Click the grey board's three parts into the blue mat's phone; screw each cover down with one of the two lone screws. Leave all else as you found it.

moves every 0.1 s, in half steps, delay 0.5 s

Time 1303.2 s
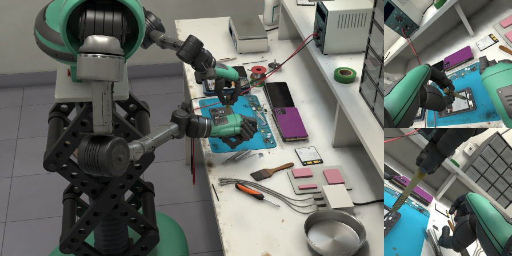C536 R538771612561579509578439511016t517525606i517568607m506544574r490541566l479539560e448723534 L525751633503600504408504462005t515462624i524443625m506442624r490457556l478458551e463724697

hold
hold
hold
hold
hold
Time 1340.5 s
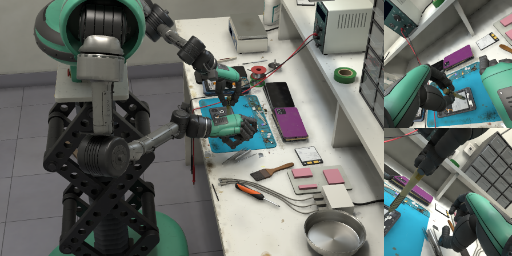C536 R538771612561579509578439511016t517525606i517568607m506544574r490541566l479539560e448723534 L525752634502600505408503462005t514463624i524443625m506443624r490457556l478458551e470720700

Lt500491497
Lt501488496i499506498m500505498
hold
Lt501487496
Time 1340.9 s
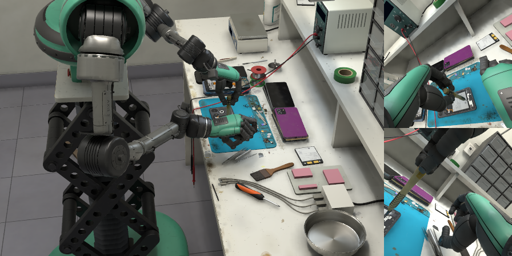C536 R538771612561579509578439511016t517525606i517568607m506544574r490541566l479539560e448723534 L525751634502600505408503462005t515462624i524442625m506442624r490457556l478458551e470720700

L500500502496500498500t501488496
L498500504490500498500
L498498504t501490497
L500500504496500500500
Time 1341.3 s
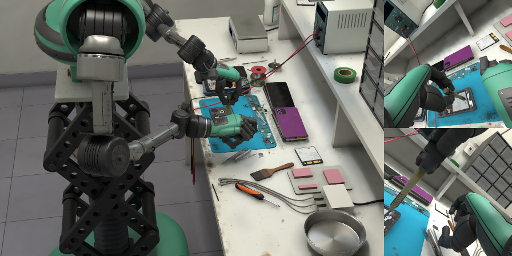C536 R538771612561579509578439511016t517525606i517568607m506544574r490541566l479539560e448723534 L525751634502600505408503462005t514462624i524443625m506442624r490457556l478458551e470720700

hold
Lt501491497i499505498
Lm500504498
Lt501492497
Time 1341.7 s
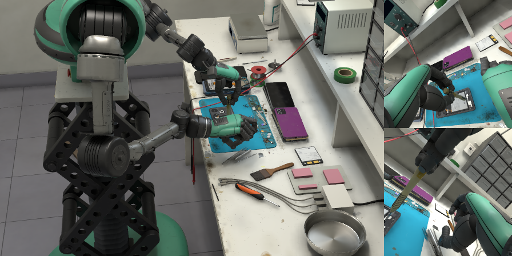C536 R538771612561579509578439511016t517525606i517568607m506544574r490541566l479539560e448723534 L525751634503600501408503462004t514462624i524443625m506442625r490457556l478458551e468720702

hold
hold
Lt501489496i498506498m500505498
Lt501487496m500506498
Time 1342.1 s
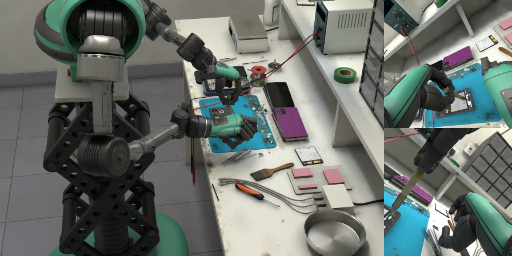C536 R538771612561579509578439511016t517525606i517568607m506544574r490541566l479539560e448723534 L525752634503600500408502462005t514462624i524443625m506442625r490457556l478458551e468720703

L500500500i498507498
L500502500t501487496
Lt501488496
Lt501489497i499506498m500505498
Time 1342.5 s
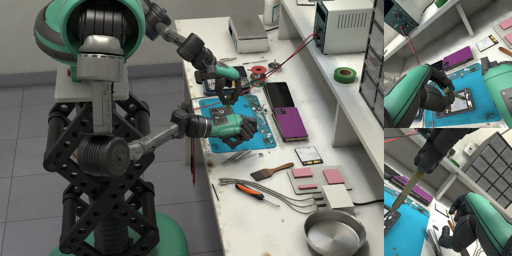C536 R538771612561579509578439511016t517525606i517568607m506544574r490541566l479539560e448723534 L525751634503600500408502462005t514462624i524443625m506442624r490457556l478458551e468720703

Lt501491497i499505498m500504498
Lt500492497
Lt500493498i499504499m500503499
Lt500494498
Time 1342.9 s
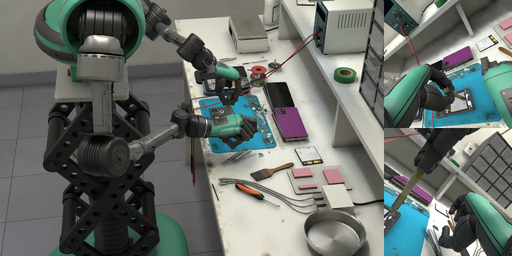C536 R538771612561579509578439511016t517525606i517568607m506544574r490541566l479539560e448723534 L525752634503600500408502462004t514462624i523443625m506442625r490457556l478458551e468720702

Lt501492498
Li499504498m500503498
hold
Lt501494498
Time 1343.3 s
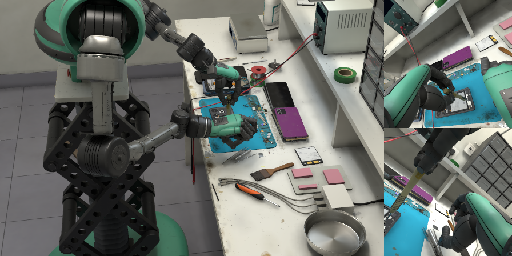C536 R538771612561579509578439511016t517525606i517568607m506544574r490541566l479539560e448723534 L525752634503600500408502462005t514463624i524443625m506442625r490457556l478458551e468720703

Li499504499
Lt501493498i499505499m500504499
Lt501491497m500505498
Lt501490497i499506498
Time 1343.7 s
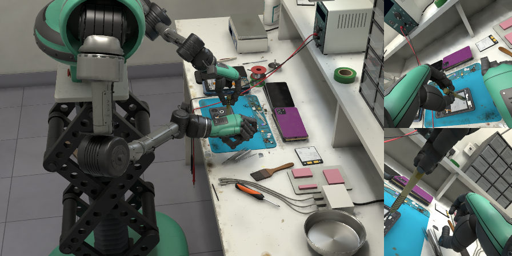C536 R538771612561579509578439511016t517525606i517568607m506544574r490541566l479539560e448723534 L525752634503600500408502462005t514462624i524443625m506442625r490457556l478458551e468720703

Lt501491497i499505498m500504498
L500498500t501492497
L500496500
hold
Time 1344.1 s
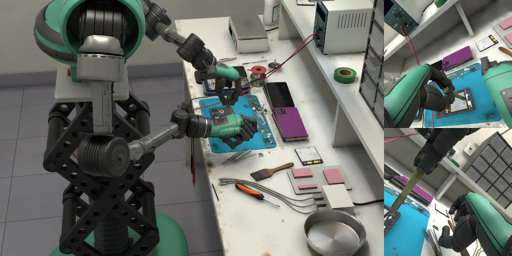C536 R538771612561579509578439511016t517525606i517568607m506544574r490541566l479539560e448723534 L525752634503600500408502462005t515463624i524443625m506442625r490457556l478458551e468720703

Lt501490497
Lt501488497i498506498m500505498
Lt501488496
hold
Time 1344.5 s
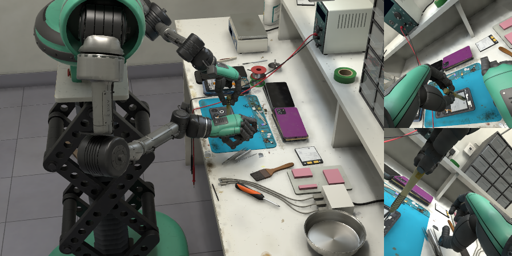C536 R538771612561579509578439511016t517525606i517568607m506544574r490541566l479539560e448723534 L525752634503600500408502462005t515463624i524443625m506442624r490457556l478458551e468720702

Lt501490497i499506498m500504498
Lt501492497i499505498
hold
hold
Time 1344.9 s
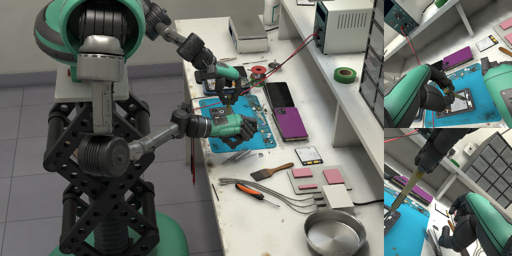C536 R538771612561579509578439511016t517525606i517568607m506544574r490541566l479539560e448723534 L525751634503600500408502462005t514462624i523443625m506442625r490457556l478458551e468720702

Lt501491497
Lt501488496i499506498m500505498
Lt501487496i499507498
hold
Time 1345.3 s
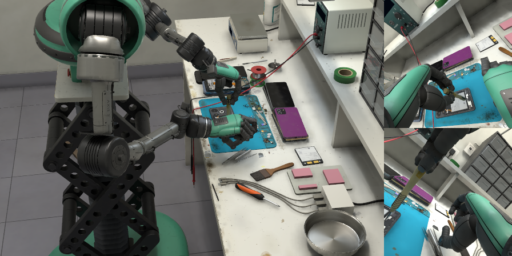C536 R538771612561579509578439511016t517525606i517568607m506544574r490541566l479539560e448723534 L525751634503600500408502462005t515463624i524443625m506442624r490457556l478458551e468720702

Lt501488496
hold
Lt501491497i498505498m499505498
L502500500m499504498
Lt501492497
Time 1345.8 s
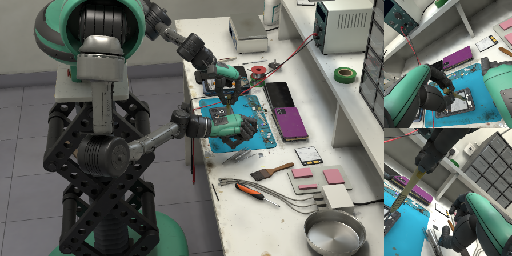C536 R538771612561579509578439511016t517525606i517568607m506544574r490541566l479539560e448723534 L525751634503600500408502462005t515462624i524443625m507442625r490457556l478458551e468720702

L500502500i499505498
Lt501491497
Lt501489497i499506498m500505498
Lt502487496i499507498
